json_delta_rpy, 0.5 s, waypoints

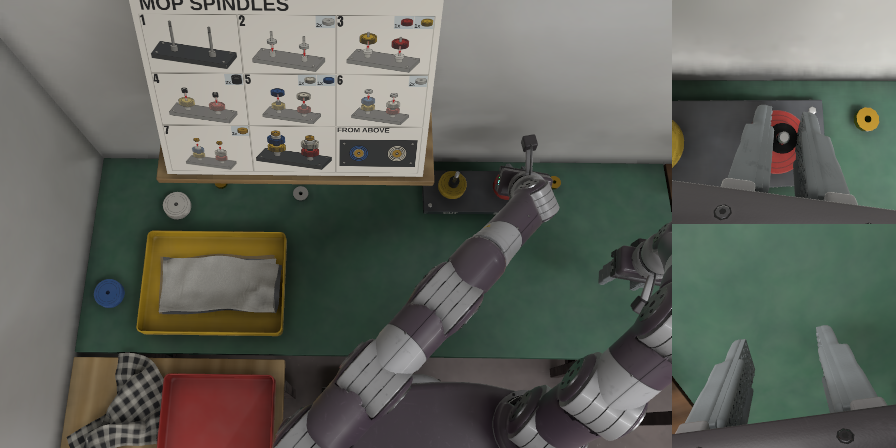R 318 -419 131, -1 0 -100, 26 96 0, 49. L 564 -263 113, 58 -16 -80, -27 -96 0, 21. Base. Camera 79 144 1287, 32 -2 -95, -8 -100 -1

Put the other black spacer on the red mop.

{"right": {"position": {"x": 0.1, "y": 0.1, "z": 0.0}}, "left": {"position": {"x": 0.0, "y": 0.2, "z": -12.3}, "grip": 0.00}, "base": {"forward": 0.0, "left": -0.1, "turn_left": 0.0}}
